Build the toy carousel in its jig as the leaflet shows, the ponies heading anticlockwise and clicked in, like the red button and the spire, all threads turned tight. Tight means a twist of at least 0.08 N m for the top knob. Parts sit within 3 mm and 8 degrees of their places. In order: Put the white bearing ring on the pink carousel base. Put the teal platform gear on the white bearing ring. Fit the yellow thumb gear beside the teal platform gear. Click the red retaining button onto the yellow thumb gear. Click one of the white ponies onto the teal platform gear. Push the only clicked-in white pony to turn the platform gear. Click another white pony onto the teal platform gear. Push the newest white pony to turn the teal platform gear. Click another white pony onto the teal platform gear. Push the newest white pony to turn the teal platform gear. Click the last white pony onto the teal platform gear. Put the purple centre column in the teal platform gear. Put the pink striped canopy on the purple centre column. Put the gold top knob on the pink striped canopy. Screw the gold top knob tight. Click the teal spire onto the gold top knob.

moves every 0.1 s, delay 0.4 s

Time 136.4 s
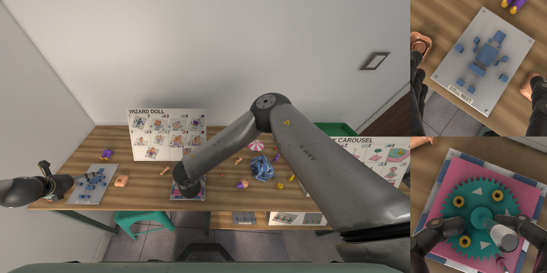C546 R477659324484585551591492542031t500475629i523598633m500524631r477599632e540552314 L359640310471582549586500551126t500576645i523426647m500426647r477426647e356555207 E500546

Ri500501499 Li500487494r500487494
Li500477487r500481490
Lr500485491
Li500485489r500487491
Li500491493r500488491
hold
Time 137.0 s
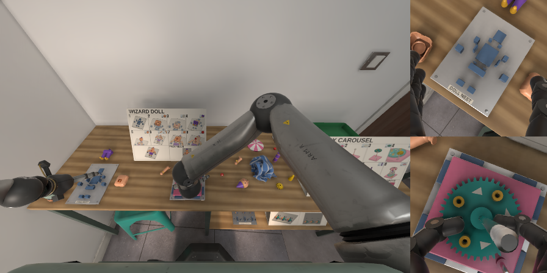C546 R477659324484585551591492542032t500475629i523602629m500524631r477600632e540552314 L359640310471582549586500551126t500576645i523418643m500426647r477418643e356555207 E500546

hold
R501492499 L501498499t500498500m500502500
R502485497 Lt500495500m500505500
R506479490 L501498499t500492500m500508500
R509477482 L501498499t500490500m500510500
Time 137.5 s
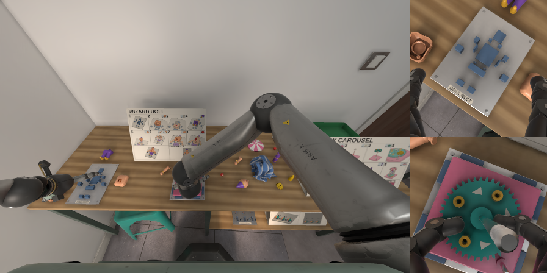C546 R477659324484585551591492542032t500475629i523603629m500524631r477600632e540552314 L359640310471582549586500551126t500576645i523398630m500426647r477398630e356555207 E500546

R511479477 Lt500490500m500510500
R511482478 Lt500491500m500511500
R512485488500501500500 Lt500493500m500511500
R513488501500503500500 Lt500494500m500511500
R521493511500505500500 Lt500494499m500511500
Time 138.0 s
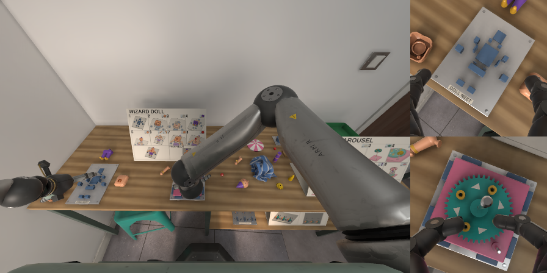C546 R479650319484584551591492542032t500475629i523603629m500524631r477600631e541545314 L359639310471582549586500551112t500566645i523398629m500437647r477397629e356555206 E500546

R530498516500507500500 Lt500493499m500511495
R539500516499509500500 Lt500492499m500511491
R546500514499511500500 Lt500492500m500511487
R550501510499512500500 Lt500491497m500510488
R550501504499512500500 Lt500491494m500510492
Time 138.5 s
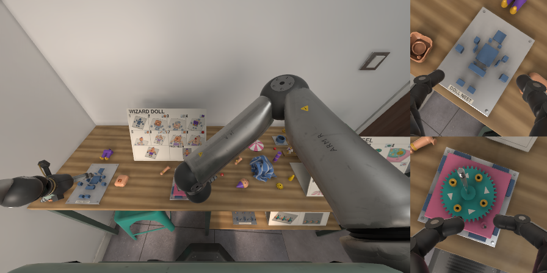C546 R488644318486584552593493537032t500475629i523603629m500524631r477600631e549541315 L360639310471582549586500551085t500556645i523398629m500453647r477397629e357555207 E500546

R552501499499512500500e533494496 Lt500491491m500509496
R551501495500512500500 Lt500491489m500503499
R551502491500512501500 Lt500490489m500504500
R550502489499512501500 Lt500490492
R551502489499513500500 Lt500492496
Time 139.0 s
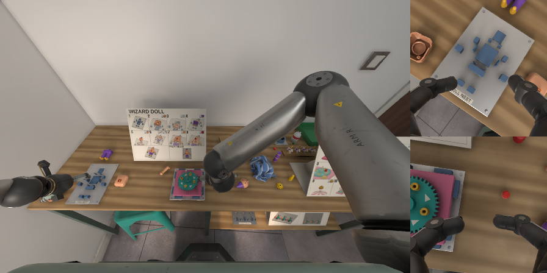C546 R513645324497586552598494516032t500475629i523603629m500524631r477600631e568539314 L359639310471582549586500551055t500543642i523398629m500471631r477397629e356555206 E500546

R551502489499512500500 Lt500495500m500501500
R551502489499512500500 Lt500502503i500501501m500507497r500501501
R550502489500512500500e541499481 Lt500497500i500500499m500501500r500501500
R550502488500512501500e544498475 Lm500499501
R550502488499512501500e556508464 Lr500499499
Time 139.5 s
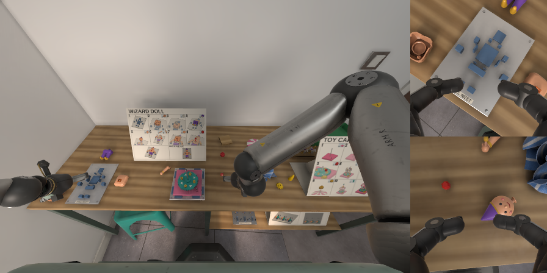C546 R541646319507586550600495493032t500475629i523603629m500524631r477600631e589538309 L359639310471582549586500551035t500529628i523398629m500476631r477397629e356555206 E500546

R551502489499512501500e563519453 Lr500498498
R551502489500512501500e562522442 Lt500499500i500498498m500499500
R550502489500512501500e556524433 Lr500496496
R550502489500512501500e549526426 Li500498498r500497498
R550502489500512500500e537525425 Le499500502
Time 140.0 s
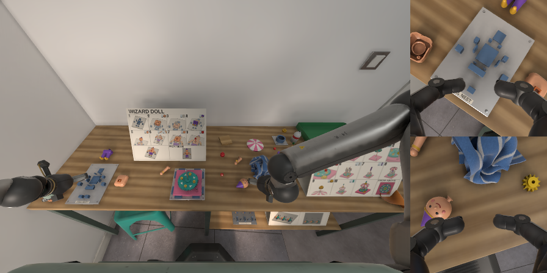C546 R569648313517587546596497471032t500475629i523603629m500524631r477600631e619542291 L359639310471582549586500551031t500526629i523401633m500477631r477401632e356555206 E500546

R550501489500512500500e526520427 Li500498498r500497497
R552501488500512501500
R550502488500512501500
R548501486500512501500
R546501484500511501500
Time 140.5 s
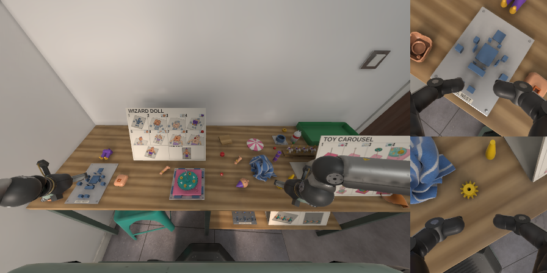C546 R596649308525588541587498450032t500475629i523603629m500524631r477600631e642555251 L359639310471582549586500551032t500526629i523403634m500476631r477399631e356554207 E500546

R544501480500510500500e497508449
R541501477500510500500
R538500474501510501500
R536500471500509501500
R533499470500508500500e487505458
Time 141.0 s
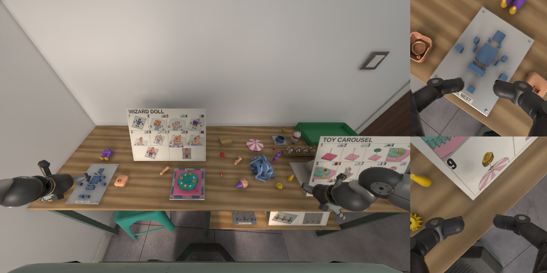C546 R623650301532589534574499432032t500475629i523603629m500524631r477600631e644559219 L359639310471582549586500551032t500526629i523404635m500476631r477398629e356555207 E500546

R529500471500507500500e486505463
R523500477501506500500e487504471
R515499484
R507499491500502500500
R502500497
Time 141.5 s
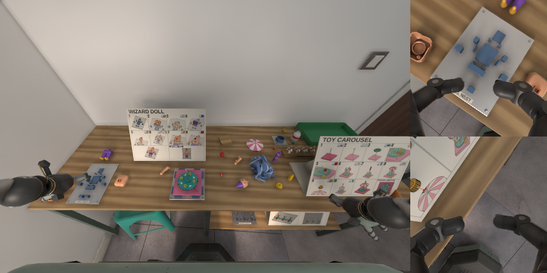C546 R643651286536589528561500421032t500475629i523603629m500524631r477600631e638562196 L359639310471582549586500551032t500526629i523404635m500476631r477398629e355555207 E500546

hold
hold
hold
hold
hold
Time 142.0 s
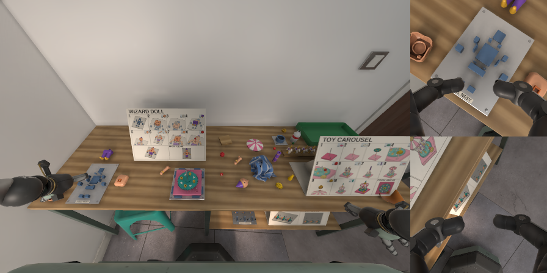C546 R649651280537589526557500418032t500475629i523603629m500524631r477600631e635562191 L359639310471582549586500551032t500526629i523404635m500476631r477398629e356555207 E500546

R499500500
hold
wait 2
B500498500
B498491500
B495482500
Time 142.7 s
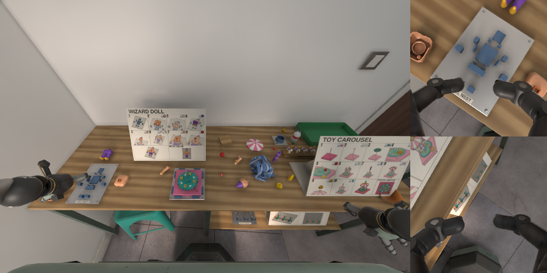C546 R648651280537589526557500418032t500475629i523603629m500524631r477600631e636562191 L359639310471582549586500551032t500526629i523404635m500476631r477398629e356555207 E500546

B493472500
B491463500
B488455500
B486448500
B486443500
B485439499
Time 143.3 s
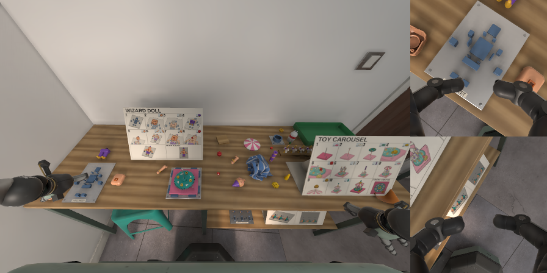C546 R649650280537589526557500418032t500475629i523603629m500524631r477600631e639562191 L360639310471582549586500551032t500526629i523404635m500476631r477398629e359555207 E500546

B484436499
B483435500
B484436500
B484436500
B485439500
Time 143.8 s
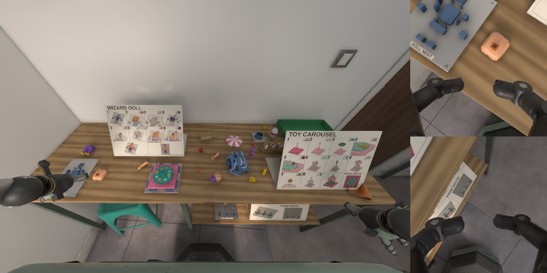C546 R649650280537589526557500418032t500475629i523603629m500524631r477600631e640562190 L359639310471582549586500551032t500526629i523404635m500476631r477398629e360555206 E500546

B486445500
B487450500
B489457500
B491465500
B493474500
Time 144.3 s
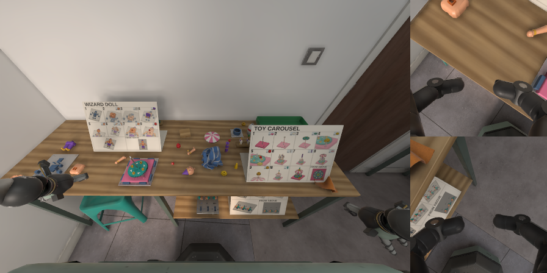C546 R648651280537589526557501418032t500475629i523603629m500524631r477600631e638562191 L359639311471582549586500551032t500526629i523404635m500476631r477398629e358555207 E500546

B496483500
B498492499
hold
hold
hold
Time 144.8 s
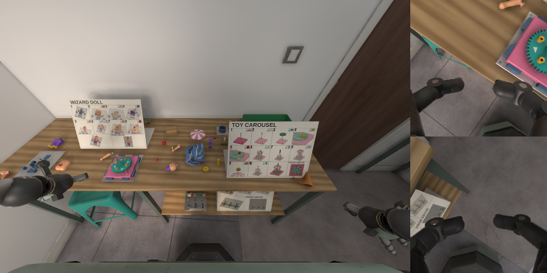C546 R648651281537589526557501418032t500475629i523603629m500524631r477600631e635562192 L358639311471582550586500551032t500526629i523404635m500476631r477398629e355555207 E500546

hold
hold
L511500501500501500500
L523502504500502500500
L536504508499503500500
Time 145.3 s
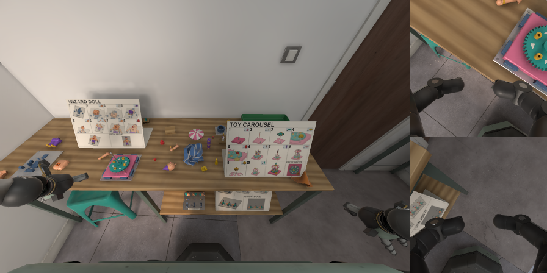C546 R649650280537589526557500418032t500475629i523603629m500524631r477600631e636562191 L359639310471582549586500551032t500526629i523404635m500476631r477398629e356555207 E500546

L545504510499504501500
L549504511499504501500
L550505510499504500500
L551505510499505500500
L550505510499505501500
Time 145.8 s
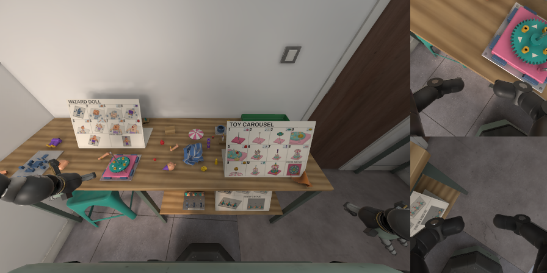C546 R649651280537589526557500418032t500475629i523603629m500524631r477600631e636562192 L371640313473582550588501548032t500526629i523404635m500476631r477398629e354555218 E500546

L551504510499504501500e514506574
L551504511499504501500e522505579
L551504511499504500500e531499578
L551505510499504500500e542491578
L551504510500504501500e554481579
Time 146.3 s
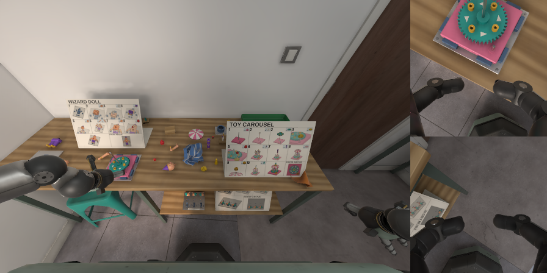C546 R648651280537589526557500418032t500475629i523603629m500524631r477600631e636562192 L398643319476583551592502540032t500526629i523405635m500476631r477398629e356558251 E500546

L550504510500504501500e562476571
L550504510499504501500e568473560
L550504509499504501500e572474550
L550504509499504500500e568478537
L550504510499505500500e566480527
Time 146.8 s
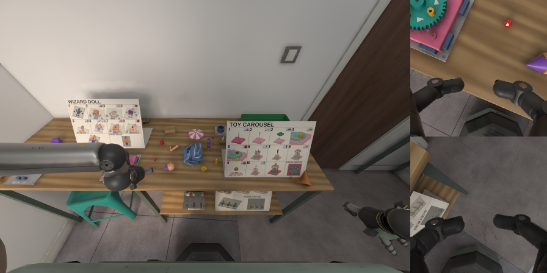C546 R648651280537589526557500418032t500475629i523603629m500524631r477600631e635562191 L427646326480583553595503532032t500526629i523405635m500476631r477398629e380552293 E500546

L550504510499505501500e560491520
L550504510499505501500e551503514
L550504509499505500500e549500509
L550505509499505500500e550497506
L550503510500504500500e547500503
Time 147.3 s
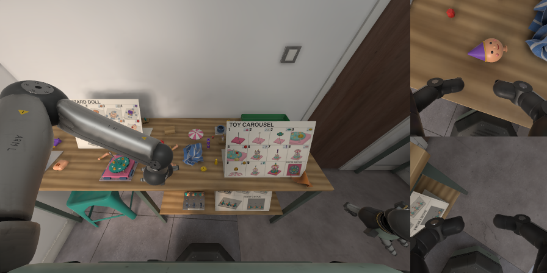C546 R648651280537589526557500418032t500475629i523603629m500524631r477600631e635562191 L454648332483583553597505523032t500526629i523405635m500476631r477398629e417541312 E500546

L550504510500504500500e541507501
L546507509500505500500e535512500
L539510508500504500500e531513499
L523515505e521515499
L506517501500501499500e508513500
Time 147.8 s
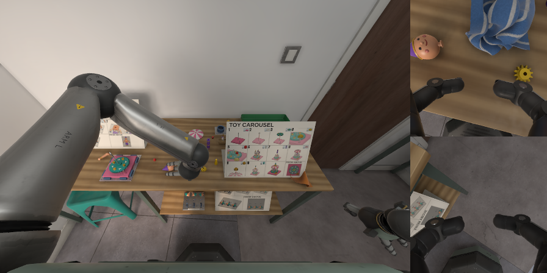C546 R648651280537589526557500418032t500475629i523603629m500524631r477600631e635562191 L482651338486583553599507516032t500526629i523405635m500476631r477398629e443542315 E500546

L499511499
hold
hold
hold
hold
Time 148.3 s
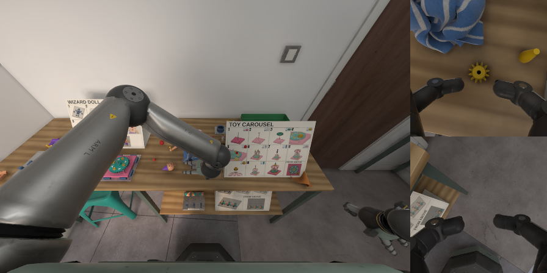C546 R648651280537589526557500418032t500475629i523603629m500524631r477600631e634562191 L496658341488584553599507511032t500526629i523405635m500476631r477398629e452548315 E500546

hold
L498499499
L497499499
hold
hold
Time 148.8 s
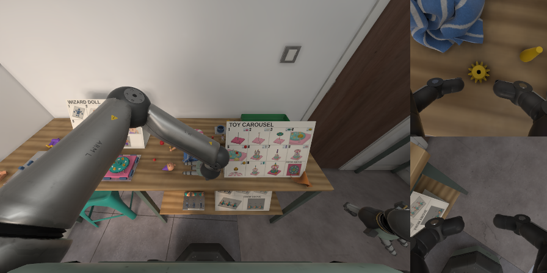C546 R648651280537589526557500418032t500475629i523603629m500524631r477600631e635562191 L496659341488584554599507511032t500526629i523405635m500476631r477398629e452548315 E500546

hold
L499505504
L498510509
L497513509
L498515505500500500500
L499513501
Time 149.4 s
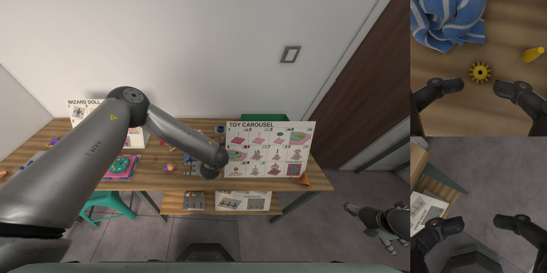C546 R648651280537589526557500418032t500475629i523603629m500524631r477600631e635562191 L496659342488584554599507511032t500526629i523405635m500476631r477398629e451549315 E500546

L499511499
hold
hold
hold
hold
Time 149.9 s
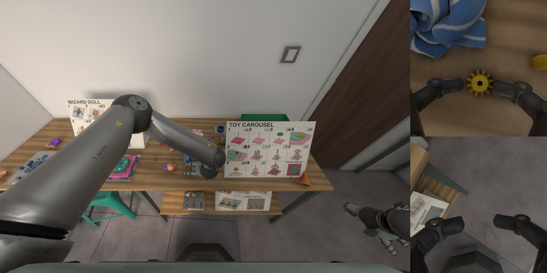C546 R648651280537589526557500418032t500475629i523603629m500524631r477600631e635562191 L495667345488584553599507511032t500526629i523405635m500476631r477398629e452554315 E500546

Lt500497500i500493494m500504500
Lt500495500m500505500
Lm500505500
L499500499t500496500m500505500
Lm500505500
Lt500497500m500505500
Lt500497500m500505500
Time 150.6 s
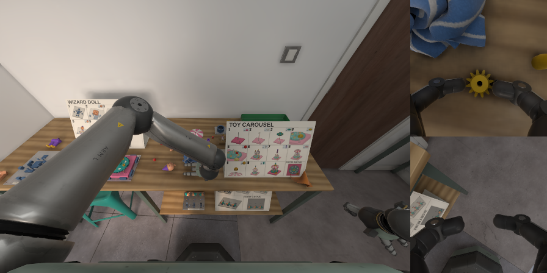C546 R648651280537589526557500418032t500475629i523603629m500524631r477600631e635562191 L495667345488584554599507511025t500523629i523401632m500480631r477398629e452554315 E500546

Lt500496500m500505500
Lt500500499m500502499
Lt500498498i500500499m500505497r500503503
Lt500496497i500504503m500508495r500506505
Lt500495497i500506505r500506505
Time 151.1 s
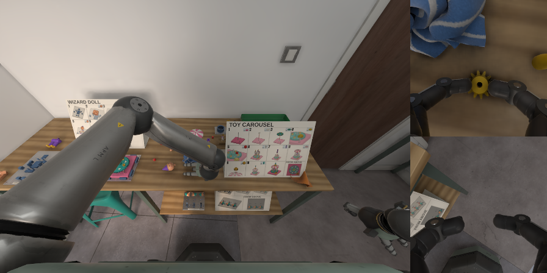C546 R648651280537589526557500418032t500475629i523603629m500524631r477600631e635562191 L495667345488584554599507511016t500520630i523400631m500485631r477398629e452555315 E500546

Lt500494497i500506504m500508496r500506505
Li500504503r500506505
Li500503502r500507505
Li500505503r500507505
Li500503502
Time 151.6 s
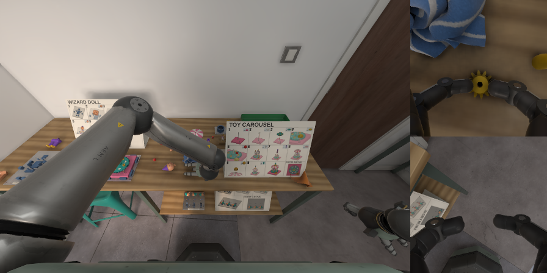C546 R648651280537589526557500418032t500475629i523603629m500524631r477600631e635562191 L495667345488584554599507511015t500520629i523406637m500486630r477403634e452555315 E500546

L500494500i500503502m500508497r500506504
L499483500i500503502
L496473499500499500500i500502501
L490465498r500503501
L482464497500498500500
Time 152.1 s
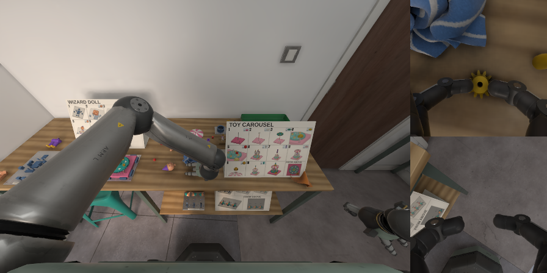C546 R648651280537589526557500418032t500475629i523603629m500524631r477600631e635562191 L495667345488584553599508511015t500520629i523412641m500486630r477408638e452554315 E500546

L470469496500496500500i500502501r500503502
L461479494500494500500r500505503
L454489494500493500500
L451496493500493500500i500502501r500501500
L449498492500493500500r500500499e466493495
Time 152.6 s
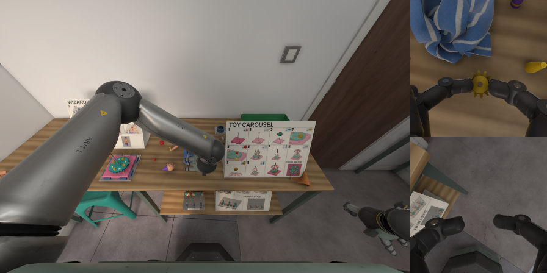C546 R648651280537589526557500418032t500475629i523603629m500524631r477600631e634562191 L489651344487584553599507513015t500520629i523414642m500487631r477415642e442541315 E500546

L448499492500493500500r500501500e465493493
L448499493500493501500i500502501r500503501
L449499493500493501500
L449499493500493500500
L449499493500493500500
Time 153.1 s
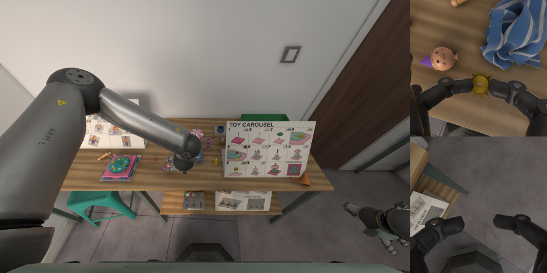C546 R648651280537589526557500418032t500475629i523603629m500524631r477600631e635562191 L464647341480584551596507526015t500520629i523417643m500487631r477419644e423536313 E500546

L448500492500493500500e453504479
L448500492500493500500e449509474
L449499493500493500500e451509470
L449499493500493500500e452514465
L448500493500493500500e449520457
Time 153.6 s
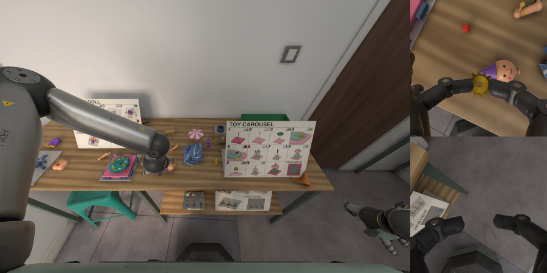C546 R648651280537589526557500418032t500475629i523603629m500524631r477600631e635562191 L436646337474584548592507538015t500520629i523419644m500487631r477421644e399536304 E500546

L449500493501493500500e455520456
L452501493501493500500e462520455
L463506495500495500500e474517465
L481513497e488515483
L495513499501499501500e498512498
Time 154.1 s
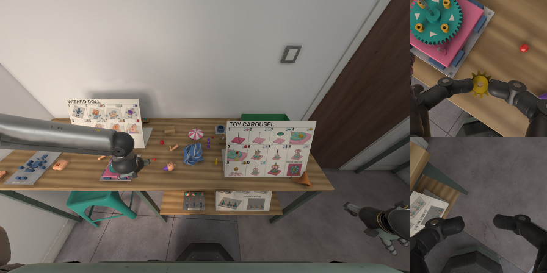C546 R648651280537589526557500418032t500475629i523603629m500524631r477600631e635562191 L408647333468584544586507550015t500520629i523419644m500487631r477421644e372544283 E500546

hold
hold
hold
hold
hold
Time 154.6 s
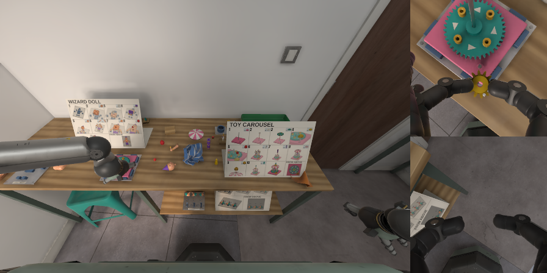C546 R648651280537589526557500418032t500475629i523603629m500524631r477600631e636562191 L395652331464584542583508555015t500520629i523419644m500487631r477421644e365551274 E500546

hold
L501500500
hold
L500500499
hold
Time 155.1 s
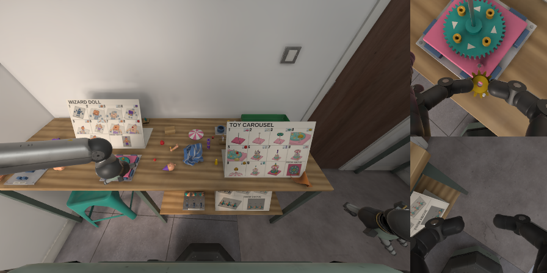C546 R648651280537589526557500418032t500475629i523603629m500524631r477600631e635562191 L395652331464583542583508556015t500520629i523419644m500487631r477421644e365551274 E500546

hold
L495501504499499499500
L490504509499497499500e498507498
L489506510500496499500i500501500m500505498r500501501e499509498
L491508508500497499500t500496500m500504499e499507500
L495508505t500500502i500478485m500499503r500476484e501504501
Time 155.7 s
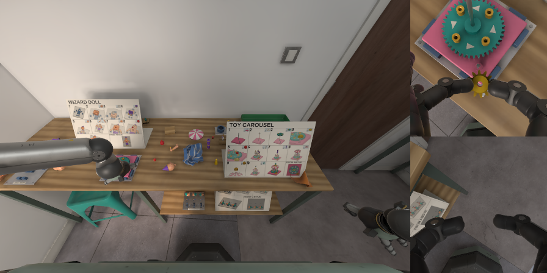C546 R648651280537589526557500418032t500475629i523603629m500524631r477600631e635562191 L395652332464584542583508556014t500519629i523419644m500487631r477421644e365552274 E500546

L498509500t500497502m500501503r500476484e500505501
L499506499t500496502
L500503499t500495501
Lt500495500
Lt500497500
